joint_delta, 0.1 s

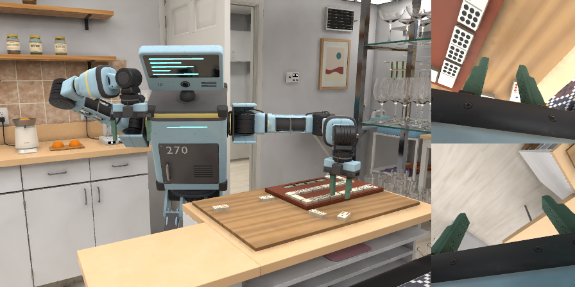R joints 148 42 -92 114 -60 98 -107, 396 -172 263, 0 0 -100, 0 100 0, 110. L joints 119 83 -92 92 91 -91 -34, 436 562 67, -1 0 -100, 68 73 -1, 43. Torso joints 416. Base. Camera 1624 155 470, -98 -2 -18, -2 100 -1

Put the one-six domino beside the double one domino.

R501500501500501501500500 L522407456397511525517500 B500500500
